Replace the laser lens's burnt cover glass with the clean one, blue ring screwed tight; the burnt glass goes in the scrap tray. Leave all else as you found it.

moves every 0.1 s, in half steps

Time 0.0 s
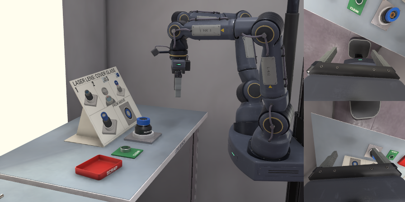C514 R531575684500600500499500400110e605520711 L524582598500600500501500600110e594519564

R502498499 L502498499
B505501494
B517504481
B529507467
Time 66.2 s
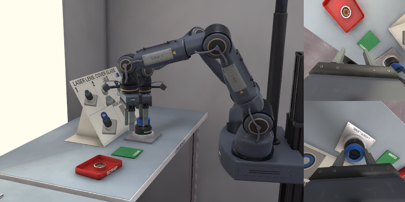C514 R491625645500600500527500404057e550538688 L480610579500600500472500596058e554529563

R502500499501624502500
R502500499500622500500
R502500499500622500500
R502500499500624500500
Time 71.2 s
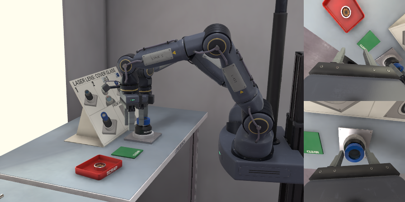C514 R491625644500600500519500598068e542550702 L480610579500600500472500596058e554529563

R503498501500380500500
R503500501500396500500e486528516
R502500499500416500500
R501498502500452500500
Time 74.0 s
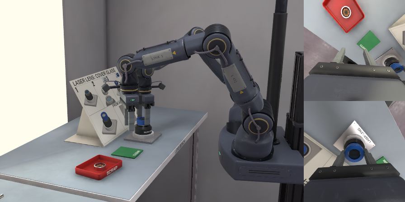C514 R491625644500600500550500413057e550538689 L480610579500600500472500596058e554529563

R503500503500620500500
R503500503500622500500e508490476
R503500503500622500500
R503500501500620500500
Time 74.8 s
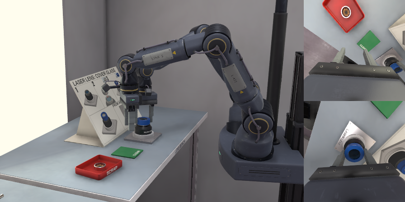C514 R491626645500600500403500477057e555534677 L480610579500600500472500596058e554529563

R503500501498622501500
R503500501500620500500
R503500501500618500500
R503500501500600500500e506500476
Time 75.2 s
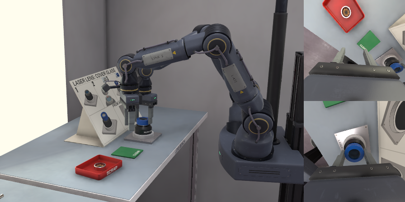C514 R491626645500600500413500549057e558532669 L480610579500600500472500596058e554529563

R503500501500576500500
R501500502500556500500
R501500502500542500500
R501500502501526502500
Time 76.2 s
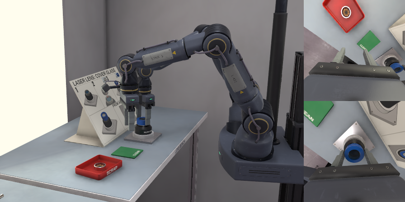C514 R491626645500600500445500583069e559532666 L480610579500600500472500596058e554529563

hold
hold
R503496501
R503482501500498500500
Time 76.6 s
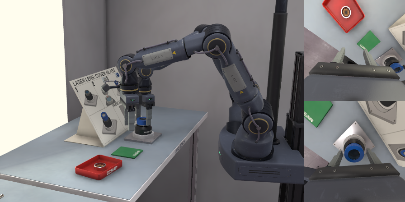C514 R491625645500600500446500584075e559532666 L480610579500600500472500596058e554529563

R503464501500496500500
R505440502500494500500
R513420506500492500500
R538412516500490500500
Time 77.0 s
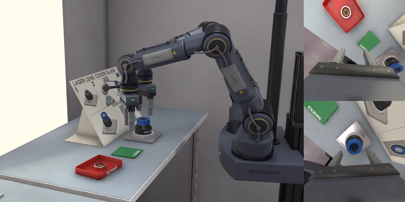C514 R493612645500600500442500581075e563529668 L480610579500600500472500596058e554529563

R564418530500490500500
R586450539500490500500
R592478543500490500500
R574494535500492500500
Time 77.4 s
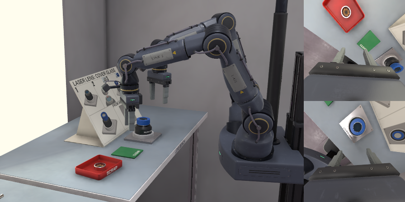C514 R510603653499600500436500577075e578520678 L480610579500600500472500596058e554529563

R549498523
R523500511501498497500
R510500505
hold
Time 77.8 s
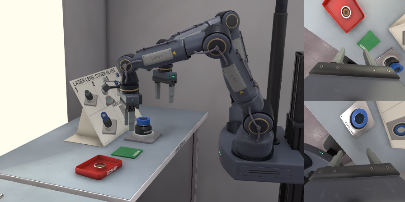C514 R514603655500600500435500576075e583518682 L480610579500600500472500596058e553529563

hold
hold
hold
hold
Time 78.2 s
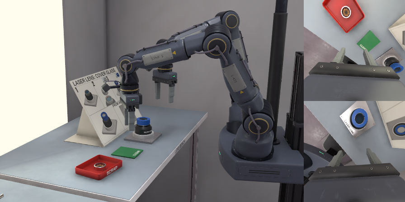C514 R514603655500600500435500576075e583518682 L480610579500600500472500596058e554529563

hold
hold
hold
hold
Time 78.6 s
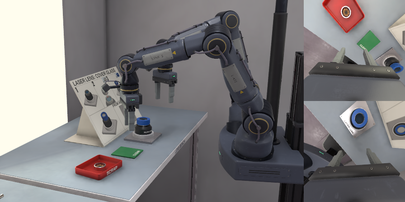C514 R514603655500600500435500576075e583518682 L480610579500600500472500596058e554529563

done
